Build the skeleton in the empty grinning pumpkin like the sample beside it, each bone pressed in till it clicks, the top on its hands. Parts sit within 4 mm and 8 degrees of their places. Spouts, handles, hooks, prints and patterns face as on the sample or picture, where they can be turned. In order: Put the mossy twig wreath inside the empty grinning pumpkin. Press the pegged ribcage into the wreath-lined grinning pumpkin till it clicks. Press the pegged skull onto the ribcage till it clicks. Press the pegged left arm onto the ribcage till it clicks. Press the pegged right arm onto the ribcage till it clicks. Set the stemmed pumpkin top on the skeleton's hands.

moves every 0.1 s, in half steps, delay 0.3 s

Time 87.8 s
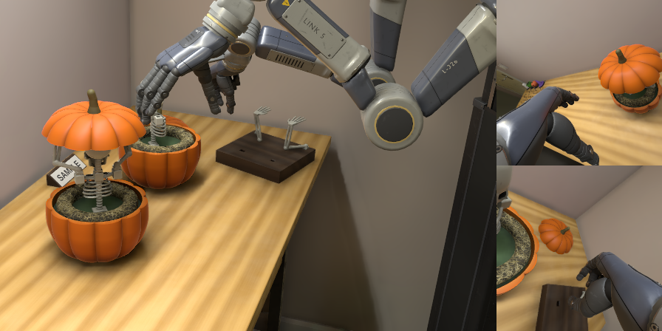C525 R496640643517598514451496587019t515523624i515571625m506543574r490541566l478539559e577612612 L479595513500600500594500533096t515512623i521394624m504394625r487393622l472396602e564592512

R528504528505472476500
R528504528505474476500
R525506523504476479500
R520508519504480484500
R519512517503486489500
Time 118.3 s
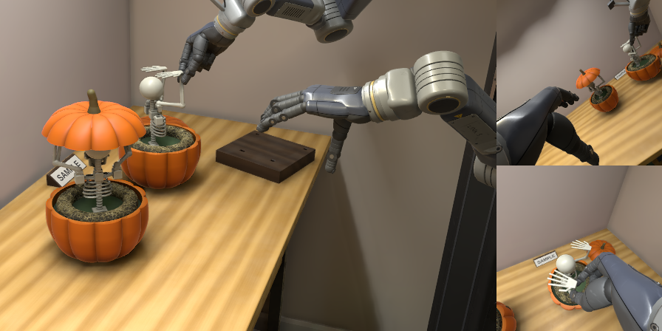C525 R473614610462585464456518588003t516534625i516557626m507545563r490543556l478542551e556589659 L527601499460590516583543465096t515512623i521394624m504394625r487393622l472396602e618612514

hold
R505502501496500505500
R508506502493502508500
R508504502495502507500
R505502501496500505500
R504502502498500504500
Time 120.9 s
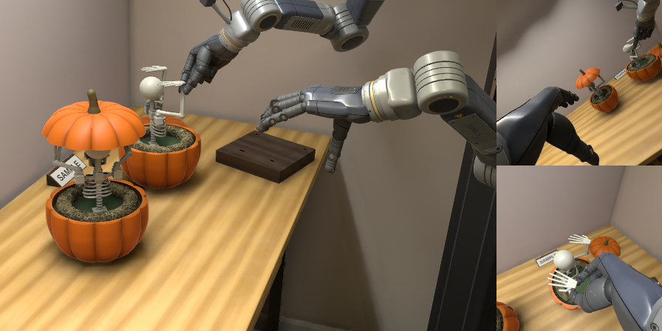C525 R474619611457580460456520587005t516532624i516559626m507545563r490543556l478542551e565593659 L527601499460590516583543465096t515512623i521394624m504394625r487393622l472396602e618612514

R503468501502500499500t500493500m500500505r500499505l500499503
R488466486506500494500t500496500m500498505r500499503l501498505
R473472469510500490500m500500506r500501505l500499504
R466478462510500490500m499500506r500499505e407472479
R467482463508500491500r500499505
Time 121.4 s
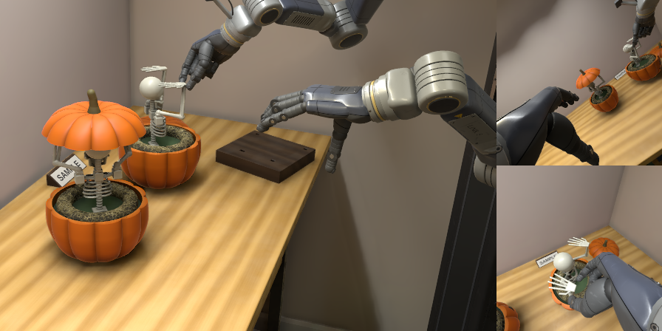C525 R475616611457581460456520587019t515523624i515570625m507543566r490541559l478540554e563592659 L527601499460590516583543465096t515512623i521394624m504394625r487393622l472396602e618612514

R478492473m500500502r500500502l501500501
R488504484m500500501r500500501l501500501
R497510495
R502510499
R502516499
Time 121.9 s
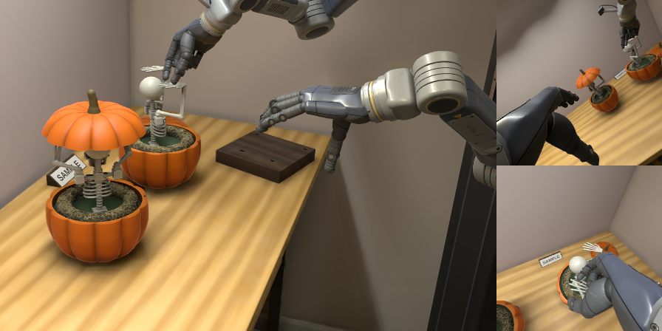C525 R467611603464587466457517589022t515521624i515573625m506544573r490540565l478539558e543586654 L527601499460590516583543465096t515512623i521394624m504394625r487393622l472396602e618612514

R501522497
R500526500i499505501
R500532500i499508502
R501536497i498512503e506506499
R501540497i497518504
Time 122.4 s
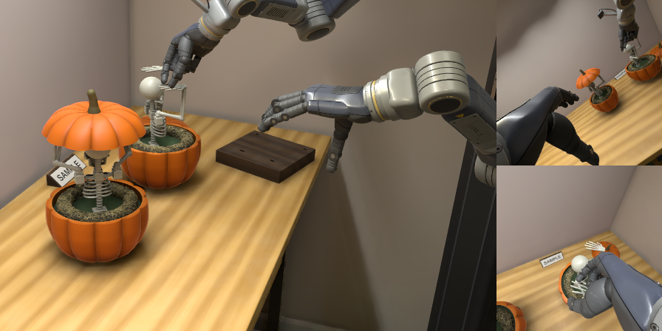C525 R466613602463587467457516589018t515521624i516566624m506543574r490540566l479539559e544587653 L528601499460590516583544465096t515512623i521394624m504394625r487393622l472396602e618612514

R500538500i496524505
R501536502i495530506
R499534503i494535506
Ri494539506
R500524500i494542505
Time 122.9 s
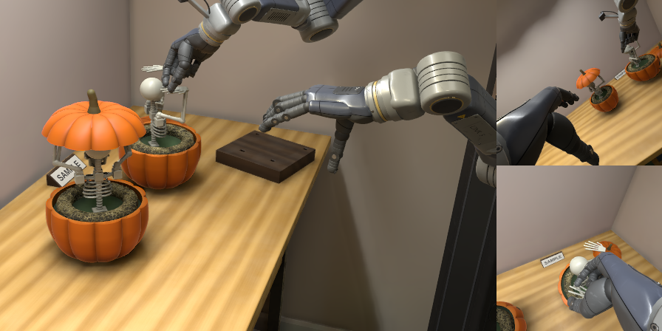C525 R466615602461586466457515589012t515522624i518554620m506543574r490540566l479539559e545588653 L528601499459590517583544465096t515512623i521394624m504394625r487393622l472396602e618612514

R500512500i493543504
R497506499i494541502
R495500503i494538500
R497498506i495534499
R499498510
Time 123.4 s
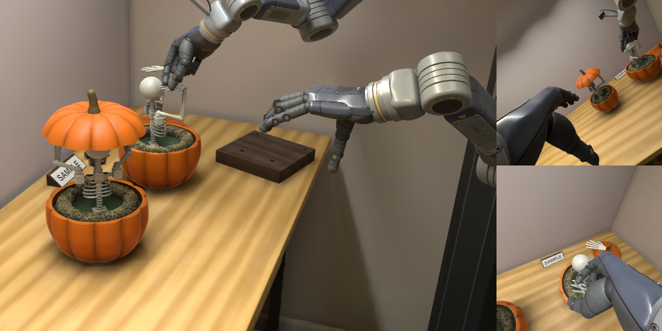C525 R466613602462586466456515589017t515522624i516563623m506543574r490540566l479539559e544587653 L528601499459590517583544465096t515512623i521394624m504394625r487393622l472396602e618612514

R500496507i500499500
Ri504477502
Ri504474502
hold
Ri501492499
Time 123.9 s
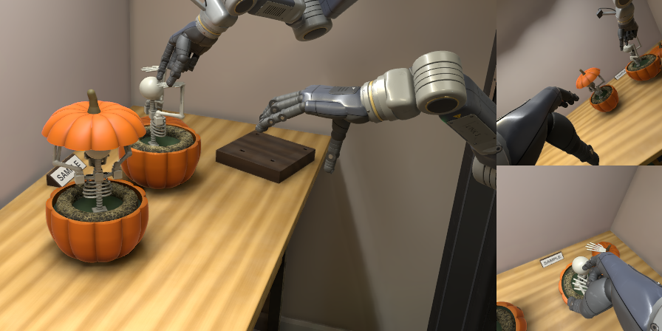C525 R465612602464587467457516589036t515521624i511601624m506543574r490540566l479539559e542587653 L527601499460590516583543465096t515512623i521394624m504394625r487393622l472396602e617612514

hold
R499486505502500499500t500499500i500499500e490486506
R497464515e484476512
R493458541507494496500e492472523
R486476572515486489500e507468537
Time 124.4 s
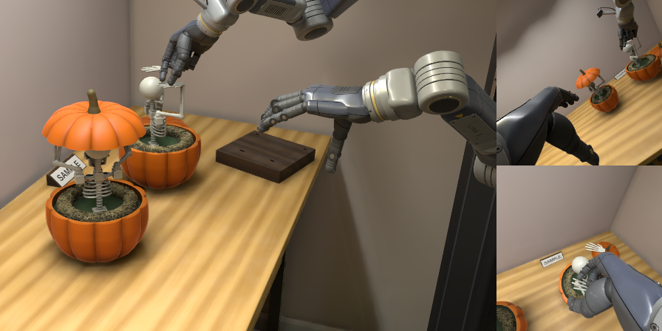C525 R465611602464587466457517589021t515522624i515573625m506543574r490540566l479539559e543587653 L527601499460590516583543465096t515512623i521394624m504394625r487393622l472396602e618612514

R481492596517484486500e516464544
R479496604517484486500e518464543
R477496605518482487500e517466538
R478498602520482486500e514466533
R480500601520484486500e511466528
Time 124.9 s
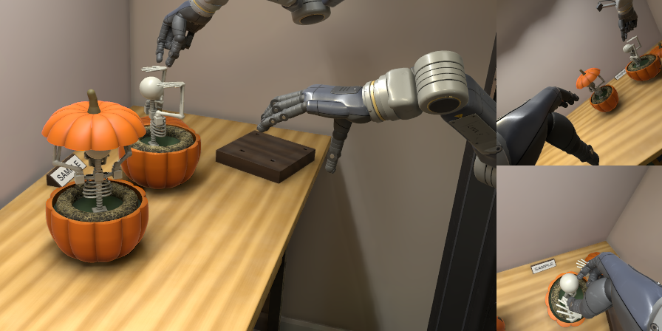C525 R462605617473592472451512586023t515521624i515573626m506543574r490540566l479539559e543578661 L527601499460590516583544465096t515512623i521394624m504394625r487393622l472396602e618612514

R480504601518484487500e508468523
R481520599518484487500e507476517
R481538592520482486500e501484509
R483558579522482485500e496494500
R487574565520482486500e492504493
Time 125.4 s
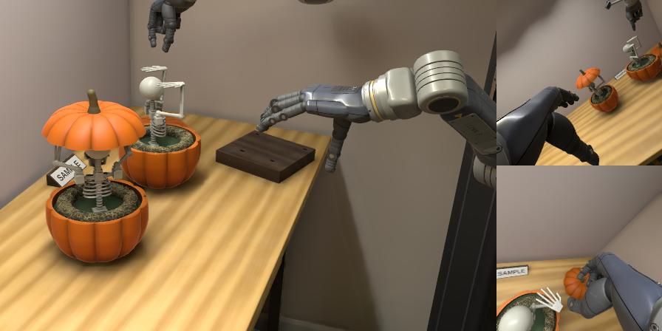C525 R456606647489598486438505579023t515521624i515573626m506543574r490540566l479539559e547569670 L527601499460590516583543465096t515512623i521394624m504394625r487393622l472396602e618612514

R490586552520482486500e488512486
R493594543518484487500e482518480
R492598539518484487500e479520475
R491598537518484487500e474520471
R494590533516486491500e470522469
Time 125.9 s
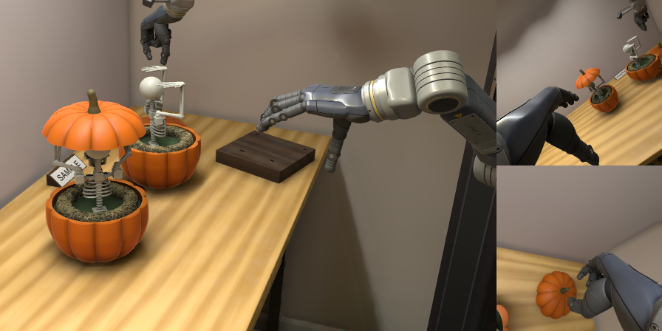C525 R451623669505600503426501567023t515521624i515573626m506543574r490540566l479539559e546568670 L527601499460590516583543465096t515512623i521394624m504394625r487393622l472396602e618612514

R497576527514488492500e475518468
R501560518510492494500
R503544510
R505528504
hold
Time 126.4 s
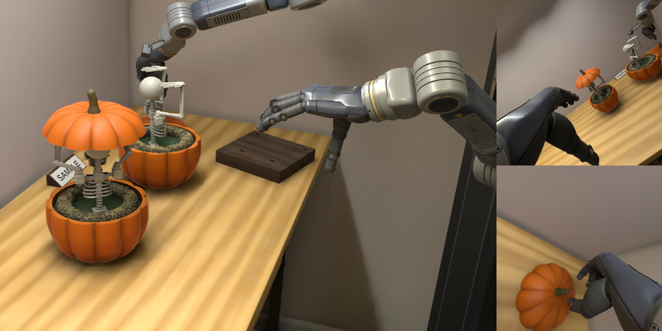C525 R449648681515597519418501557023t515521624i515573626m506543574r490540566l479539559e539573663 L527601499460590516583543465096t515512623i521394624m504394625r487393622l472396602e618612514

hold
hold
R503498498
R503502498
R505516501
